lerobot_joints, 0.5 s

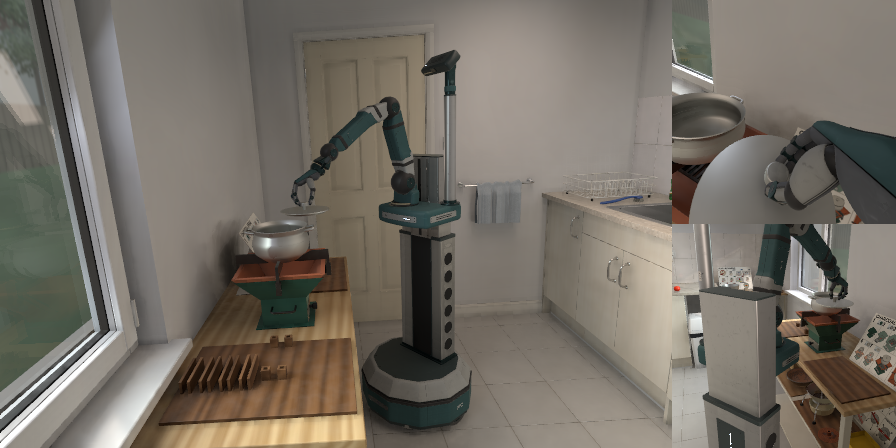R joints 7 6 118 13 38, 593 -34 373, 25 34 -91, 80 -59 0, 24, tips 15 27 124, 20 67 125, 3 65 124. Torso joints 704. Base. Camera 1502 1347 668, -59 -77 -23, -78 62 -6
{"j1.pos": 7.2, "j2.pos": 5.6, "j3.pos": 118.1, "j4.pos": 13.0, "j5.pos": 37.7, "grip.pos": 25, "thumb_x.pos": 15.2, "thumb_y.pos": 26.5, "thumb_z.pos": 124.4, "index_x.pos": 20.4, "index_y.pos": 66.7, "index_z.pos": 125.2, "middle_x.pos": 3.4, "middle_y.pos": 64.6, "middle_z.pos": 124.3, "t1.pos": 704.4, "forward.pos": 0.0, "left.pos": 0.0, "turn_left.pos": 0.0}

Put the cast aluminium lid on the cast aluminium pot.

{"j1.pos": 1.8, "j2.pos": 12.4, "j3.pos": 97.1, "j4.pos": 26.8, "j5.pos": 37.9, "grip.pos": 9, "thumb_x.pos": 19.6, "thumb_y.pos": 58.9, "thumb_z.pos": 112.2, "index_x.pos": 20.6, "index_y.pos": 45.9, "index_z.pos": 117.9, "middle_x.pos": 4.4, "middle_y.pos": 56.6, "middle_z.pos": 121.3, "t1.pos": 704.5, "forward.pos": 0.0, "left.pos": 0.0, "turn_left.pos": 0.0}
